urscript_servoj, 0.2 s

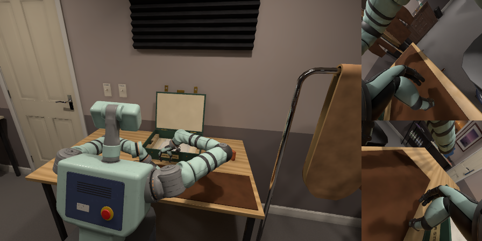R joints 93 64 -71 107 128 -64 -18, 506 -84 61, 0 0 -100, -1 100 0, 44, tips 13 11 104, 18 68 106, 4 68 105. L joints 92 29 -66 131 87 -83 60, 308 -95 62, -1 0 -100, -10 100 0, 44, tips 12 -11 104, 18 -67 106, 3 -68 105. Torso joints 119. Base. Camera -382 -394 703, 90 22 -37, 24 -97 1
servoj([1.6257, 1.1242, -1.2439, 1.8659, 2.2408, -1.1090, -0.3079]) # right
rq_move(116) # right
set_thumb([0.013, 0.011, 0.104]) # right
set_index([0.018, 0.068, 0.106]) # right
set_middle([0.004, 0.068, 0.105]) # right
servoj([1.6010, 0.5090, -1.1468, 2.2855, 1.5172, -1.4556, 1.0464]) # left
rq_move(117) # left
set_thumb([0.012, -0.011, 0.104]) # left
set_index([0.018, -0.067, 0.106]) # left
set_middle([0.003, -0.068, 0.105]) # left
set_torso([0.119])
set_base([0.000, 0.000, 0.0000])

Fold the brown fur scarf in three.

servoj([1.5846, 1.1074, -1.2512, 1.8613, 2.1933, -1.0770, -0.3272]) # right
servoj([1.5438, 0.5059, -1.1808, 2.2803, 1.4487, -1.4401, 1.0174]) # left
rq_move(118) # left
set_index([0.018, -0.068, 0.106]) # left
